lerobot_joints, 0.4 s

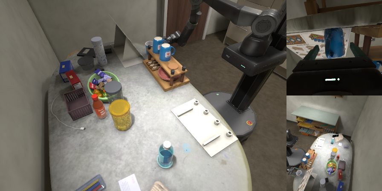R joints 65 86 73 -69 -74 -160, 502 -523 59, 99 0 -14, 0 100 0, 104. Torso joints 514. Base. Camera 1053 553 748, -25 -64 -73, -91 41 -5
{"j1.pos": 64.7, "j2.pos": 86.0, "j3.pos": 72.9, "j4.pos": -68.7, "j5.pos": -73.6, "j6.pos": -160.1, "grip.pos": 95, "t1.pos": 513.8, "forward.pos": 0.0, "left.pos": 0.0, "turn_left.pos": 0.0}

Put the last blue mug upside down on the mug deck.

{"j1.pos": 61.2, "j2.pos": 87.4, "j3.pos": 69.2, "j4.pos": -66.0, "j5.pos": -71.4, "j6.pos": -158.4, "grip.pos": 95, "t1.pos": 513.8, "forward.pos": 0.0, "left.pos": 0.0, "turn_left.pos": 0.0}
